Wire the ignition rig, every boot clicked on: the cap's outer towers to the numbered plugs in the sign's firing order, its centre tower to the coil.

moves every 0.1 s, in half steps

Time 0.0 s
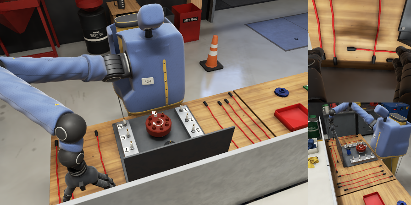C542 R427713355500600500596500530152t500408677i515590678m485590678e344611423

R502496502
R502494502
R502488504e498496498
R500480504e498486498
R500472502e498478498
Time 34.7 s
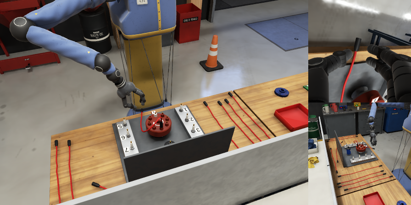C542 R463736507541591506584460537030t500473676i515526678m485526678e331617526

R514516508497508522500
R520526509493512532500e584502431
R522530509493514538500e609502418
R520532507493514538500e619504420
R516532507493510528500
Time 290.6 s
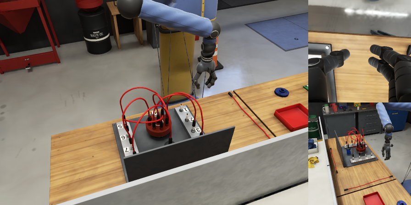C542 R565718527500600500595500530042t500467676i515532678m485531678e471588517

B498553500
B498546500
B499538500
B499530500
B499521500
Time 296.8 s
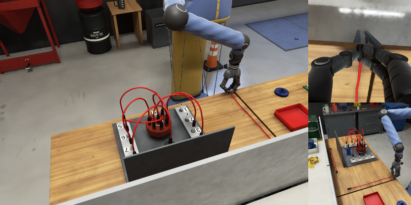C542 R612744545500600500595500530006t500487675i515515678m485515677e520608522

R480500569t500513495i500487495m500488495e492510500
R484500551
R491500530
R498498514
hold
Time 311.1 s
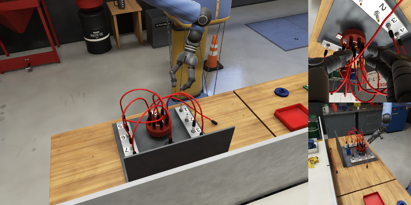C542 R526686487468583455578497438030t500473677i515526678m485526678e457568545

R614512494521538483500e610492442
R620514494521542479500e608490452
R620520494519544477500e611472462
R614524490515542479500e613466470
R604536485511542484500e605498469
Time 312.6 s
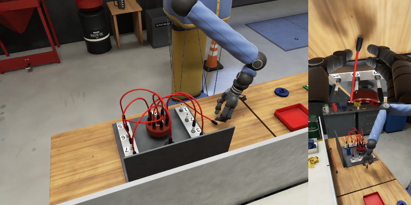C542 R578730474466594500502501400030t500473677i515526678m485526678e529591522

R500504502
R502498502
hold
hold
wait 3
R502494504
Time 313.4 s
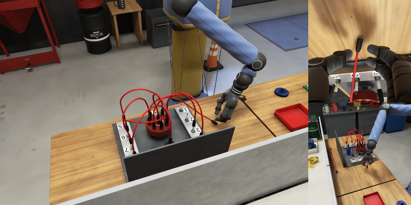C542 R578730474466594499503500400030t500473677i515526678m485526678e529591522

hold
hold
hold
R498506502
R496516504500500502500
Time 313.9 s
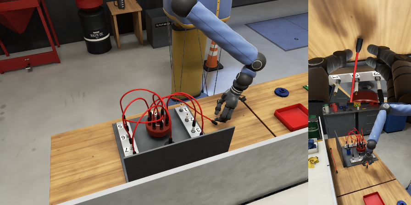C542 R578731474466594499503500400030t500473677i515526678m485526678e529592522

R494532504498500504500
R494542504498500504500
R492542506e520534499
R492532504500500502500
R494522504
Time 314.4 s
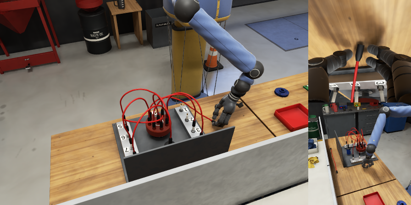C542 R576742474463593500502500400030t500473677i515526678m485526678e532598521

R496516504
hold
hold
Rt500505500i500496500m500496500
Rt500506500i500495500m500495500
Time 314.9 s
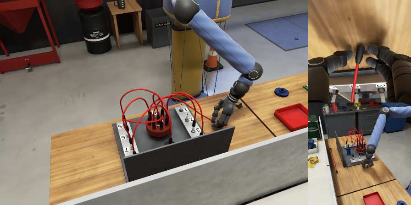C542 R576743474464593499502500400026t500475677i515524678m485524678e532599521

Rt500506500i500495500m500495500
Rt500506500i500495500m500495500
Rt500506500i500495500m500495500
Rt500506500i500495500m500495500
Rt500506500i500494500m500495500
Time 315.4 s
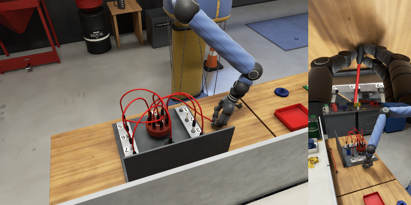C542 R576743474464593499502500400013t500483677i515519679m485518678e532599521

Rt500501500i500499500m500499500
Rt500514494i500489496m500490496
Rt500527485i500478490m500479490
Rt500536477i500470485m500471485
Rt500534479
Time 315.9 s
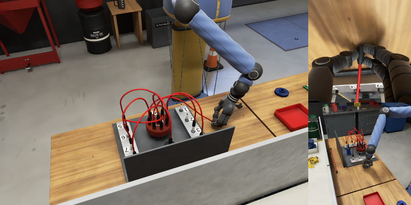C542 R576743474464593499502500400007t500487676i515517677m485516678e532599521

Rt500531483i500475489m500473488
Rt500533480i500473488m500471486
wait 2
Rm500470485
R500494502
R500488502500498500500
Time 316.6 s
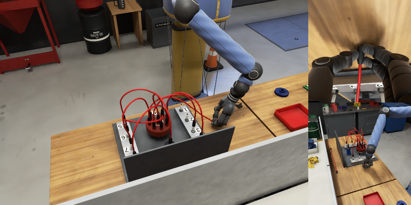C542 R576743474464593499503500400006t500487676i515515677m485516678e532599521

R498478504500490500500t500532481i500476489m500472486
R492472504500480500500t500527485i500480492m500476489
R480468503500462500500t500524487i500483493m500478490
R472466505500446500500e456450503
R460470507500432500500t500526486i500481492m500477489e438442506
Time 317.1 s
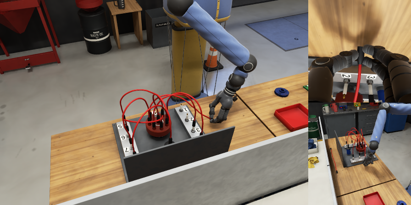C542 R572737474465593489530500405007t500487676i515515677m485516678e524590522

R452474506500422500500t500529484i500478491m500474488e422448509
R446476506500418500500t500532481i500476489m500471486e404446515
R446480508500416500500t500534480i500475489m500470485e393452522
R448476506500416498500e387454528
R448476504500420500500e387462532
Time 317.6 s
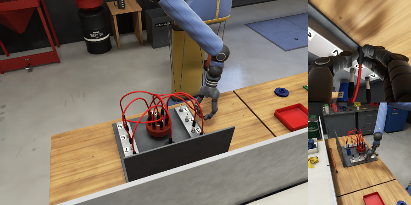C542 R557730475485593466591500459006t500487676i515515677m485516678e499575527

R448476506492430502500e389472536
R450472506482442503500
R452468506470460503500e381512542
R454464506458478501500e369550546
R454464508450492502500e370578550
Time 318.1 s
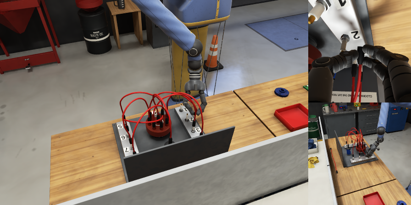C542 R543722475499580440600500498006t500487676i515515677m485516678e468573538

R458464507446500502500e378600554
R466468505452502502500e398592551
R474476505462504499500e423570543
R482480505470502499500e449538534
R488484504476502501500e477516517
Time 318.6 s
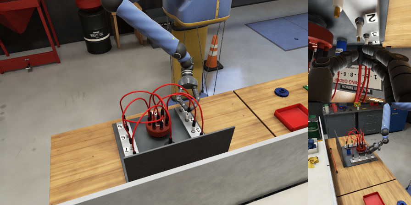C542 R535715475497556417600500496006t500487676i515515677m485516678e444592549

R492488504484502501500e494500506
R498494502492500498500e502494498
Rt500531482i500477490m500471485e506490496
Rt500526486i500482493m500475488
Rt500524488i500484494m500477489
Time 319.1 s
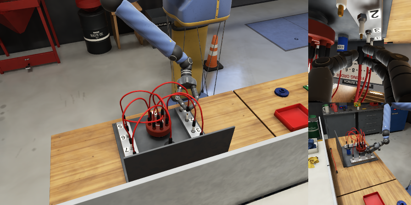C542 R534714476496550414600500496007t500487676i515515677m485516678e443592550

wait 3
R502498502
hold
hold
R502496502498500500500e502502498
R504500502494500502500e510504492
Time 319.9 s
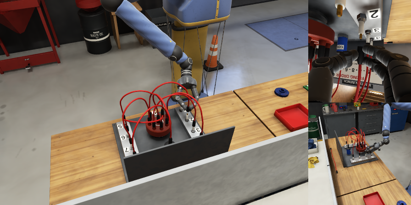C542 R534714475496550413600500496007t500486676i515515677m485516678e444592550

R502506504492500502500e522504485
R504510504490500502500t500526486i500482493m500476488e514524486
R502508502488500502500t500524488i500484494m500477489e508546492
R498510504488500502500t500526486i500482493m500476488e514554492
R498510504490500502500t500531483i500478491m500472486e518548487
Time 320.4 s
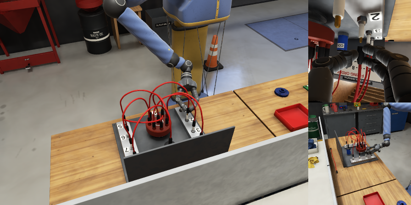C542 R534717476495543410600502495007t500486676i515515677m485516678e446601548

R500512502492500502500t500534480i500475489m500469484e522540487
R502514502i500476489e518530489
R502516504496498500500t500533481i500477490m500470485e512528492
R502516504t500528485i500481492m500474487e504530498
R500516502t500526486i500483493m500476488e494530506
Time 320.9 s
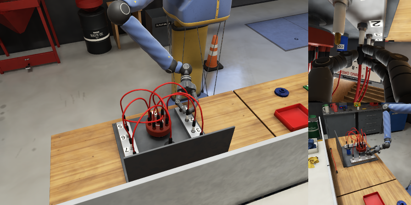C542 R534721476495539408600503496006t500486676i515515677m485516678e450609545

R500518502t500529484i500481492m500473487e492528508
R500518502t500532481i500478490m500470485e488530510
R502512502t500534479i500474487m500472487e486526512
Re488518510
hold
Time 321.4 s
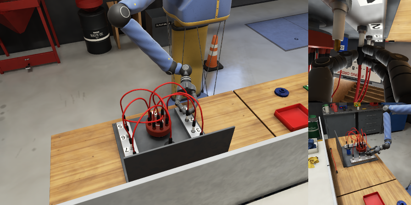C542 R534722476495538408600502495006t500486676i515514677m485516677e450613546

hold
R502500502e479510517
R502490502e469514523
R502490502
hold
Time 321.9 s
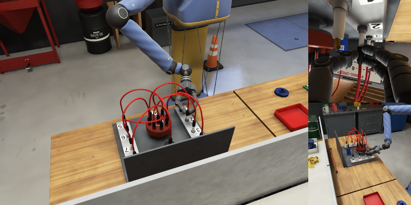C542 R534722476495539408600502496006t500487676i515514676m485516677e447614548

hold
Rt500518491i500487495m500485494
Rt500499500i500499500m500499500
Rt500499500i500501500m500501500
Rt500498500i500503500m500503500
Rt500497500i500503500m500503500
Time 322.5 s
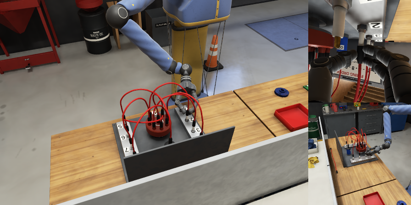C542 R534721476495539408600503496011t500484676i515517677m485518678e447614548

Rt500491500i500508500m500508500
Rt500480500i500519501m500515500
Rt500476500i500525501m500522500
Rt500474500i500527501m500526500
Rt500474500i500527500m500528500
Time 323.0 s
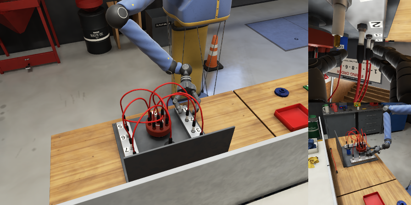C542 R534721476495539408600503496060t500458677i515541678m485540678e447614548

Rt500481500
hold
hold
Rt500498500
hold
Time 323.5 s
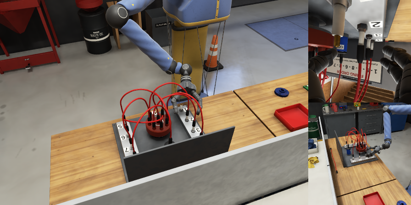C542 R534721476495539408600502496098t500439677i515560678m485560678e447614548

R500496506e484514513
R502492512e484518513
R503490520e488516510
R505484532e506500496
R506480546e529484477
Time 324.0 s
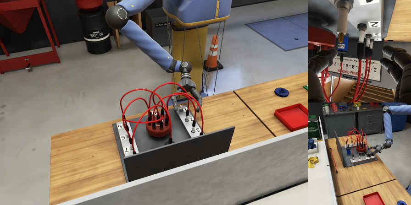C542 R534719480495539408600502496099t500438677i515560678m485560678e446615549

R512474548500500500500e533478475
R523470541502498502500e512486494
R533472527504496502500e480496515
R536480513506494500500e445504538
R536484501506494500500
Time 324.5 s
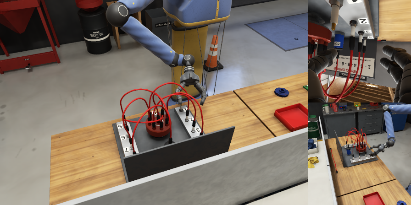C542 R541713486498543410600503500099t500438677i515560678m485560678e447611548

R534482499506494500500
R534484499508492500500
R532488495508492500500
R526490491508496498500
R526492487510498498500
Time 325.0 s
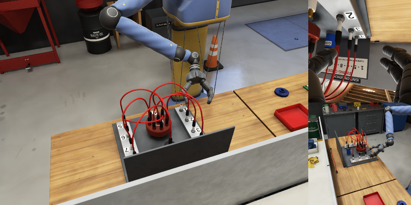C542 R550711484502549413600502503099t500438677i515560678m485560678e436619558

R526494487510496498500
R524494487508496500500
R524494485508498500500
R528494485510498500500
R530496487512500500500
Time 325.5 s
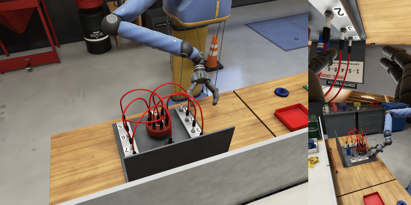C542 R557710479504556417600501505099t500438677i515560678m485560678e436631561

R526496487512506500500
R524498487512508500500e551538470
R522500487512508500500e557526468
R524498487514508502500e559516460
R526500487514508502500e563506458
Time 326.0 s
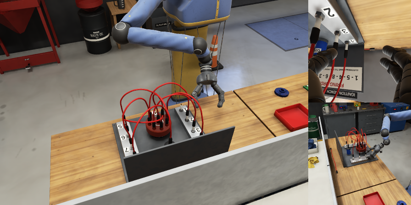C542 R563711475500565424600499499099t500438677i515560678m485560678e449640553

R528502487516512499500e570496452
R526504487518518499500e578486445
R526504485520520499500e580472445
R526506485520518499500e574450448
R528508485522522499500e576430443
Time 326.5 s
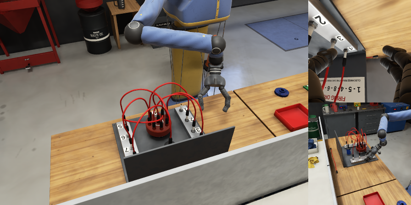C542 R569714471491577437599498484099t500438677i515560678m485560678e469633540

R533510479528528495500e588418443
R539512475534534493500e592426449
R543516471540538489500e595434457
R549520466541544483500e591442465
R547520458539550479500e593448471
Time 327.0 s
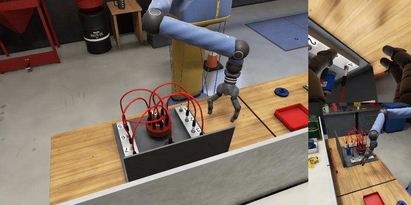C542 R579719464484593467588498453099t500438677i515560678m485560678e494614527

R544520453535554475500e587454477
R536516445529558475500e583462483
R528516439521562477500e584480485
R522512439513560482500e574490492
R516510447508554486500e564496494
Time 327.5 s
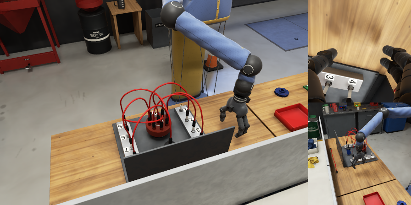C542 R588725449495600497550500413099t500438677i515560678m485560678e517605522

R509504464504540490500e546502494
R505500478502524494500e532510499
R504500490500512496500
hold
hold
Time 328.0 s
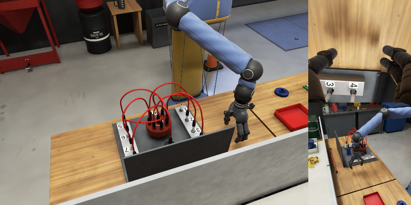C542 R589726442500600500530500404099t500438677i515560678m485560678e522605522

hold
hold
hold
R500496504
hold
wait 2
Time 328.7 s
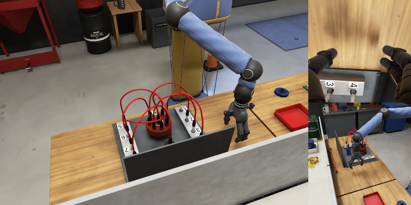C542 R589726443500600500530500405099t500438677i515560678m485560678e522605522

B503500500
B509500500
B516500500
B524500500
B530500500
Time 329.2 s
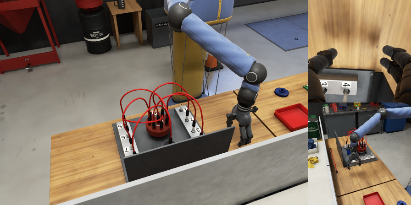C542 R592726435501600500530500405099t500438677i515560678m485560678e525605515

B535500500
B538500500
B540499499
B539499499
B537500500
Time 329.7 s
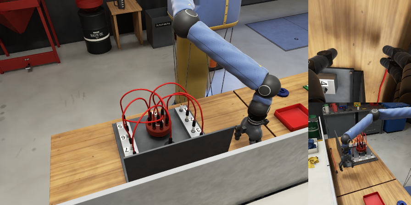C542 R597727415500600500530500404099t500438677i515560678m485560678e529605496

B534500500
B529500500
B522500500
B515500500
B507500500
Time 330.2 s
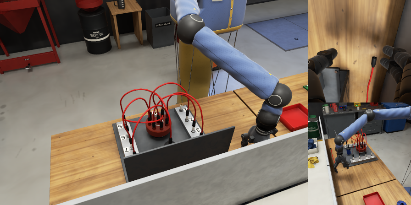C542 R601726403500600500530500404099t500438677i515560678m485560678e533604483

hold
hold
hold
hold
R492504492
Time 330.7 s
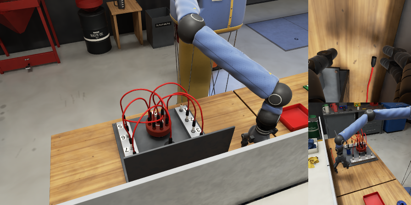C542 R601726403500600500530500404099t500438677i515560678m485560678e534605482

R477508485
R459514473
R449520466
R455518469
R471510479
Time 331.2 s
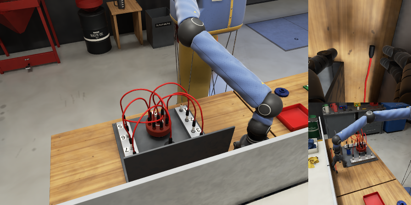C542 R590731395501600500530500404099t500438677i515560678m485560678e534608482

R488502490
hold
hold
hold
R500496504500500502500
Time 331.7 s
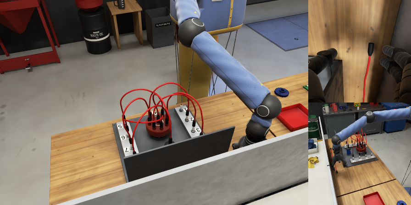C542 R589732394500600500530500404099t500438677i515560678m485560678e534609482

R500500504
R500508504
R496520504
R494534504
R494538504
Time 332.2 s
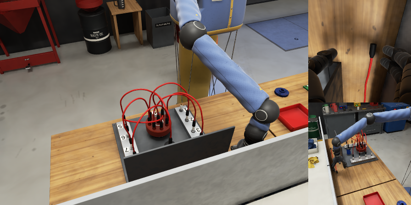C542 R588738394500600500530501405099t500438677i515560678m485560678e536612483

R496534502
R498526504
R500516506
R500504504
hold
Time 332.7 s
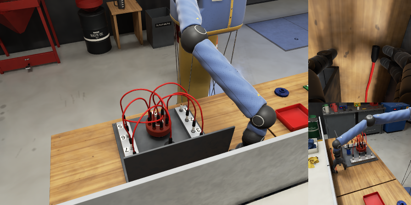C542 R587744394500600500530500405099t500438677i515560678m485560678e537617483

hold
R502496504t500505500i500495500m500496500
Rt500513500i500488500m500488500
Ri500488500
Ri500488500m500488500
Rt500509500i500488500m500488500
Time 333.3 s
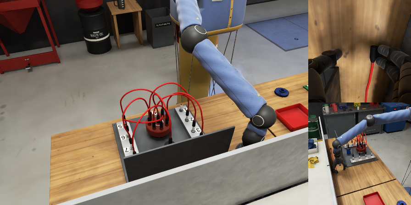C542 R587744394500600500530500405075t500450677i515548678m485548678e538617483

Rt500511500i500488500m500488500
Rt500511500i500488500m500488500
Rt500512500i500488500m500488500
Rt500512500i500489500m500488500
Rt500505499i500497499m500496499
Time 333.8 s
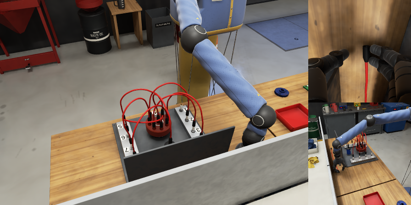C542 R587744394500600500530500405041t500467677i515530678m485531678e537617483

Rt500506499i500495499m500495499
Rt500506498i500495499m500494498
Rt500507498i500494499m500494499
Rt500505499i500495499m500495499
Rt500505499i500496499m500496499
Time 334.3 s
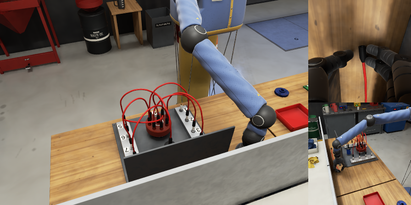C542 R587744394500600500530500405025t500476675i515523677m485523677e537617483

Rt500497502i500503501m500503501
Rt500495502i500504502m500504502
hold
hold
hold
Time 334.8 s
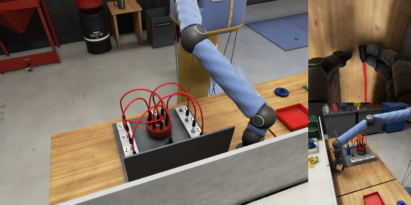C542 R587744394500600500530500405031t500473676i515526678m485526678e537617483

hold
hold
R500498502500496500500
R500498500500492500500
R502500496500484500500
